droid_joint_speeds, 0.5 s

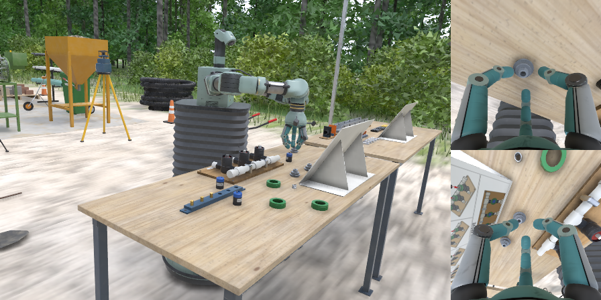R joints 108 73 -110 93 -118 105 17, 446 -501 152, 0 1 -100, -85 53 1, 30, tips 0 -23 147, 20 11 146, -20 11 147. L joints 78 13 -85 91 -139 112 -17, 489 2 62, 0 0 -100, 54 -84 0, 48, tips 0 32 146, 28 -16 146, -27 -16 146. Torso joints 347. Base. Camera 352 -2026 484, -13 96 -24, 99 14 6

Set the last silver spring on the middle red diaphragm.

[-0.30, -0.08, -0.07, -0.72, 0.29, -0.39, -0.48, 0.79, 0.000, 0.000, 0.000, 0.000, 0.000, 0.000, 0.000, 0.000, 0.000, -0.01, 0.00, 0.00, 0.00, 0.00, -0.01, 0.00, 0.66, 0.000, 0.000, 0.000, 0.000, 0.000, 0.000, 0.000, 0.000, 0.000, 0.003, 0.000, 0.000, 0.000]
